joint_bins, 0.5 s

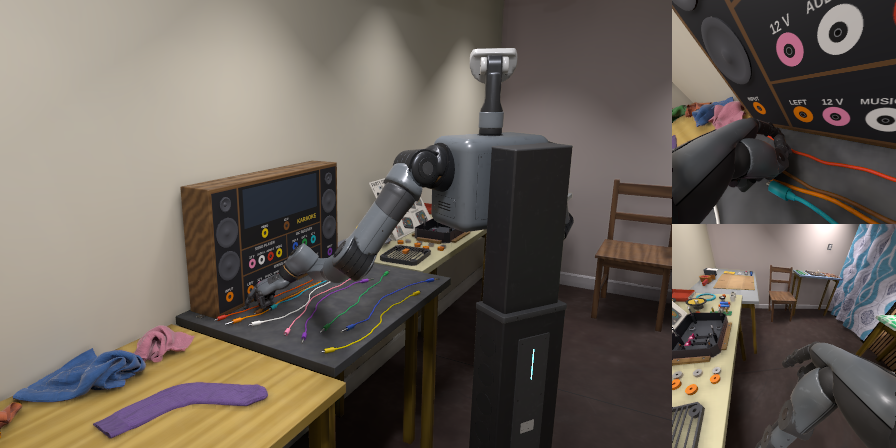R joints 9 34 -22 121 -3 -109 124, 529 -304 221, 44 12 -89, 3 -99 -12, 71, tips 17 -13 122, 29 105 124, 6 44 75, -13 40 67. L joints -8 42 -15 88 -5 -67 112, 466 538 5, 23 3 -97, -11 -99 -6, 0, tips 35 -78 94, 30 -110 121, 6 -40 64, -13 -37 59. Torso joints 772. Base. Camera -1138 981 702, 89 -39 -25, -40 -92 -1

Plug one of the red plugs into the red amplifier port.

128 128 128 128 128 128 128 188 128 128 128 128 128 128 128 128 128 128 128 128 110 134 132 141 129 131 133 0 128 128 128 128 128 128 128 128 128 128 128 128 128 128 128 128
